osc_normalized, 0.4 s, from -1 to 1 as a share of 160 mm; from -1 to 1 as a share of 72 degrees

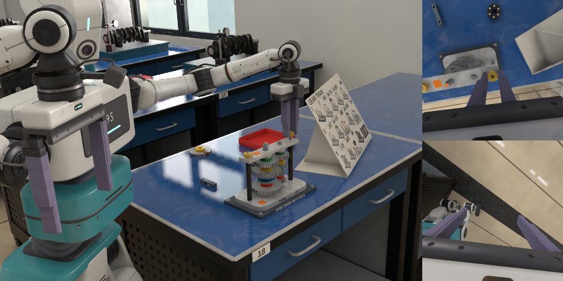R 333 -384 398, 0 0 -100, 0 -100 0, 128. L 462 548 195, 0 0 -100, 51 86 0, 25. Base. Camera 769 -944 731, -34 88 -34, 94 34 -6

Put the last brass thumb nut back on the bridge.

[0.000, 0.000, 0.000, 0.000, 0.000, 0.000, -1.00, 0.003, -0.003, -0.035, 0.000, 0.000, 0.000, 0.79, 0.000, 0.000, 0.000]
